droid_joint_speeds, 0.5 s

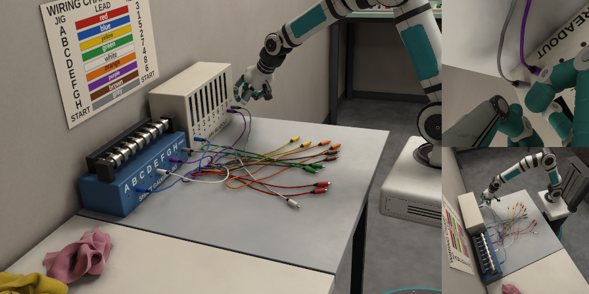R joints 12 19 103 6 24 -9, 703 -120 85, 55 -7 -83, 83 -11 55, 35, tips 0 28 100, 26 -8 108, 14 20 146, -15 20 146, -26 -9 108. Torso joints 544. Camera -70 1227 666, 50 -75 -43, -85 -52 -8

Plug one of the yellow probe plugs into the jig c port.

[-0.26, -0.16, 0.08, -0.76, 0.55, 1.67, 0.78, 0.000, 0.000, 0.000, 0.000, 0.000, 0.000, 0.000, 0.000, 0.000, 0.000, 0.000, 0.000, 0.000, 0.000, 0.000, 0.000]
